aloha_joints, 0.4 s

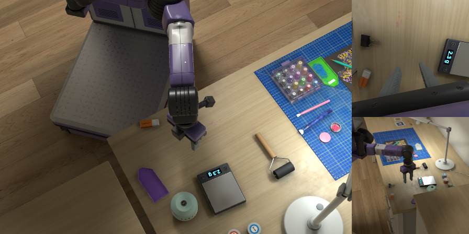R joints -104 78 88 87 103 92 -134, 563 516 78, -1 1 -100, 46 89 1, 44. Torso joints 336. Camera 1054 696 1330, -40 -17 -90, -28 96 -6
[-1.820, 1.363, 1.528, 1.517, 1.800, 1.608, -2.347, 0.40, 0.336]

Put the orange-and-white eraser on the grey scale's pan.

[-1.874, 1.396, 1.622, 1.803, 1.863, 1.661, -2.326, 0.40, 0.336]
